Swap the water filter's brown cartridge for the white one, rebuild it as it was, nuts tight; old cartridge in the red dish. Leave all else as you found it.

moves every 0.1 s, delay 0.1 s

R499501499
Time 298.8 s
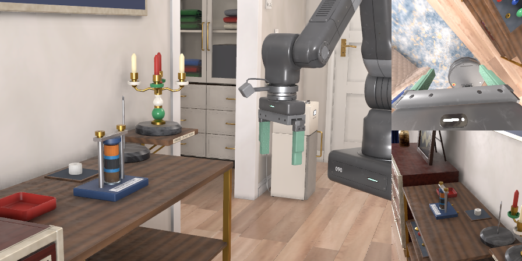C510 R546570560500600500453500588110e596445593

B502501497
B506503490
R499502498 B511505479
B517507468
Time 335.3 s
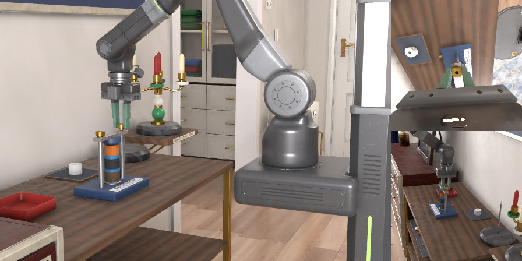C510 R444572670500600500589500454025e507450631

R502500499500446500500
R502499499500444500500
R502499499500443500500
R502499499500443500500
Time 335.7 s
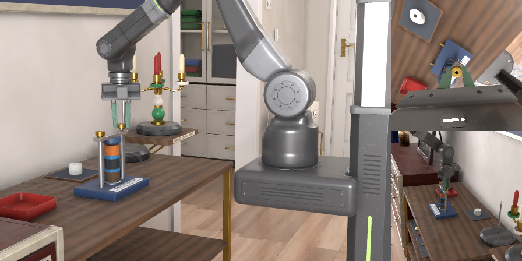C510 R444572670500600500597500524025e507449631

R502499499500443500500
R502498499500443500500
R502498499500443500500
R502498499500443500500
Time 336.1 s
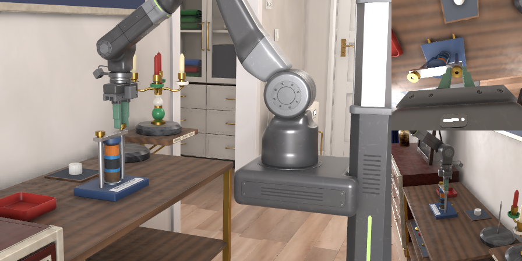C510 R444572670500600500547500588025e507449631

R502498499500443500500
R502498499500444500500
R502497499500444500500
R502497499500443499500
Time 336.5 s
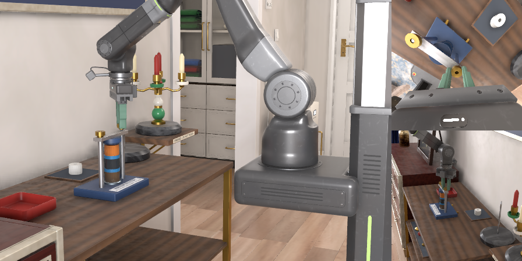C510 R444572670500600500467500594025e507449631

R502497499500443499500
R502497499500443500500
R502497499500443500500
R502496499500443500500
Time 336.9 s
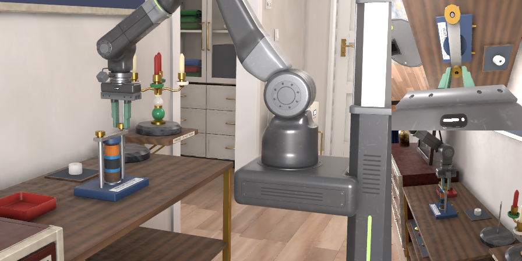C510 R444572670500600500404500529025e507449631

R502496499500443500500
R502496499500444500500
R501499500500444500500
R501500499500448500500
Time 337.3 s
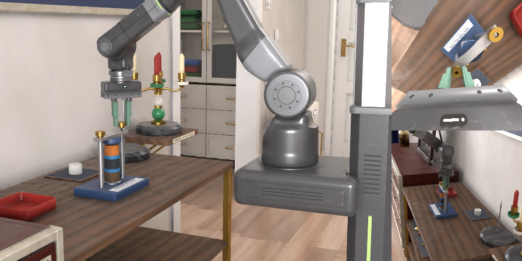C510 R444571670500600500414500448025e508449631

R501500499500467500500
hold
R501500500500498500500
hold
